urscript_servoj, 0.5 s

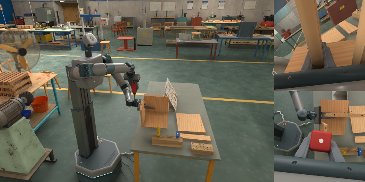R joints 118 36 -111 108 -53 55 144, 559 -50 526, -5 49 -87, 100 9 0, 42. L joints 18 27 -58 104 130 77 62, 650 209 200, 93 31 -18, 21 -89 -41, 18. Torso joints 889. Base. Camera 1195 -1412 1220, -37 82 -44, 91 41 -1
servoj([2.0529, 0.6353, -1.9382, 1.8860, -0.9248, 0.9555, 2.5072]) # right
rq_move(172) # right
servoj([0.3180, 0.4639, -1.0181, 1.8166, 2.2666, 1.3353, 1.0841]) # left
rq_move(219) # left
set_torso([0.889])
set_base([0.000, 0.000, 0.0000])

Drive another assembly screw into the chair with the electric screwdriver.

servoj([2.0557, 0.6375, -1.9382, 1.8902, -0.9252, 0.9553, 2.5093]) # right
rq_move(192) # right
servoj([0.2322, 0.4298, -0.9663, 1.6343, 2.1439, 1.1239, 1.6463]) # left
rq_move(255) # left
set_base([0.000, 0.000, 0.0002])
